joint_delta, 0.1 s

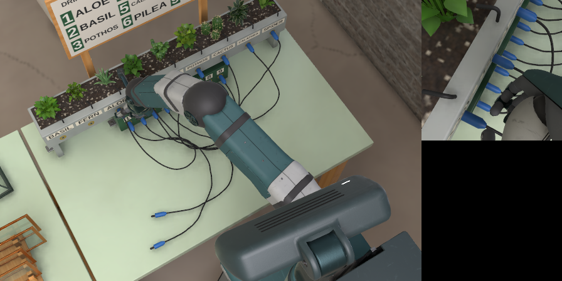R joints -16 66 75 26 119, 685 199 130, 30 63 -72, -5 -74 -67, 12, tips 15 27 106, 18 64 109, 6 44 65. Torso joints 781. Base. Camera -135 363 1684, 36 -20 -91, -50 -87 -1

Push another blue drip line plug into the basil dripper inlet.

R494418685343392503t502500501i499504499m500500506 B500500500
